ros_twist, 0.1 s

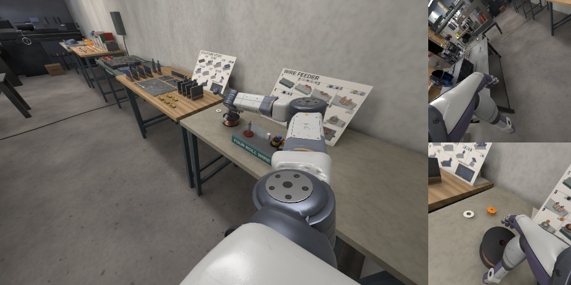R 491 -778 43, 32 -11 -94, 0 -99 11, 96, tips 15 -23 117, 21 113 120, 4 114 121, -12 115 117, -28 112 97. L 515 366 574, 0 0 -100, -100 0 0, 96, tips 15 12 123, 21 -106 124, 4 -106 125, -13 -107 122, -28 -104 102. Base. Head -55 40. Camera 99 -69 505, 45 -63 -64, -81 -58 0

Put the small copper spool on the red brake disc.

right_twist: {linear: {x: 0.003, y: 0.002, z: -0.031}, angular: {x: 0.00, y: 0.00, z: 0.00}}
right_gripper: {position: 0.096}
right_thumb: {thumb_x: 0.000, thumb_y: 0.000, thumb_z: 0.000}
right_index: {index_x: -0.004, index_y: 0.009, index_z: 0.000}
right_middle: {middle_x: 0.000, middle_y: 0.000, middle_z: 0.000}
right_ring: {ring_x: 0.000, ring_y: 0.000, ring_z: 0.000}
right_little: {little_x: 0.000, little_y: 0.000, little_z: 0.000}
left_twist: {linear: {x: 0.000, y: 0.000, z: 0.000}, angular: {x: 0.00, y: 0.00, z: 0.00}}
left_gripper: {position: 0.096}
left_thumb: {thumb_x: 0.000, thumb_y: 0.000, thumb_z: 0.000}
left_index: {index_x: 0.000, index_y: 0.000, index_z: 0.000}
left_middle: {middle_x: 0.000, middle_y: 0.000, middle_z: 0.000}
left_ring: {ring_x: 0.000, ring_y: 0.000, ring_z: 0.000}
left_little: {little_x: 0.000, little_y: 0.000, little_z: 0.000}
cmd_vel: {linear: {x: 0.000, y: 0.000}, angular: {z: 0.00}}
head: {pan: 0.00, tilt: 0.00}
